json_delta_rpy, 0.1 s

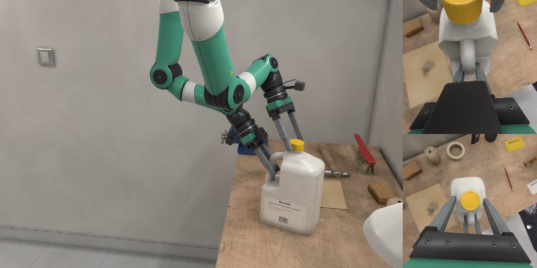R 319 -3 268, 34 -36 -87, -73 -69 0, 66. L 272 30 167, 52 -37 -77, -58 -82 0, 24. Base. Camera -89 -1158 738, 10 93 -35, 99 -11 1

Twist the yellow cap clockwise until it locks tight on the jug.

{"right": {"position": {"x": -0.2, "y": 0.1, "z": 0.8}, "rotation": {"roll": 0.2, "pitch": 0.0, "yaw": 8.9}}, "left": {"grip": 0.00}}
